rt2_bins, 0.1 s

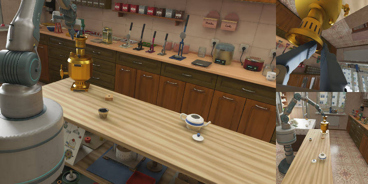R 720 294 362, 59 32 -74, -48 88 0, 16. Base. Camera -547 -708 660, 86 34 -39, 40 -91 9

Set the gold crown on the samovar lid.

0 128 128 125 127 127 128 254 128 128 128
